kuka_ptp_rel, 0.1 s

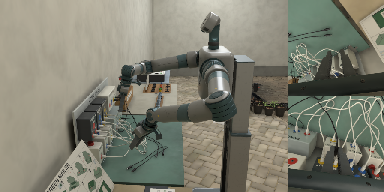R joints 79 11 -79 95 66 -96 74, 632 45 259, 23 2 -97, -12 99 0, 11. L joints 33 89 -56 126 70 -37 7, 495 403 195, 47 -34 -81, 58 82 0, 25. Torso joints 826. Base. Camera 288 1671 887, 11 -94 -31, -99 -11 -3

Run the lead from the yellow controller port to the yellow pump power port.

R: PTP_REL {A1 0.35, A2 -0.65, A3 0.22, A4 -2.80, A5 -0.23, A6 0.13, A7 -0.49}
R: GRIP(0.0)
